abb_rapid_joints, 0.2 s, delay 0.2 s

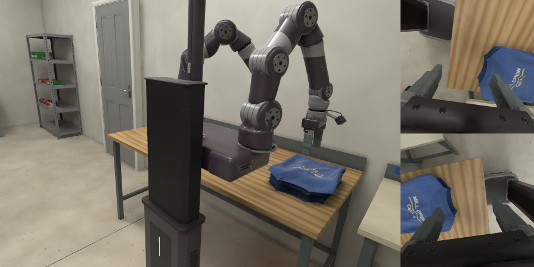R joints 17 3 22 127 0 26 -110, 326 -270 301, 4 -1 -100, -100 -5 -4, 94. L joints -45 11 26 105 0 35 -42, 315 -66 302, 4 -4 -100, 100 6 3, 94. Torso joints 832. Base. Camera -620 -607 617, 67 68 -29, 72 -69 4
T_ROB_R: MoveAbsJ [17.0,2.8,21.5,126.6,0.4,26.4,-110.2], vmax, fine, tool0;
T_ROB_R: g_MoveTo 93.5;
T_ROB_L: MoveAbsJ [-45.0,11.1,25.8,104.9,0.0,35.2,-41.8], vmax, fine, tool0;
T_ROB_L: g_MoveTo 94.0;
Set_torso [832.0];
Set_base [0.0,0.0,0.0];

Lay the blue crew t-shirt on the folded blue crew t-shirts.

Stop;
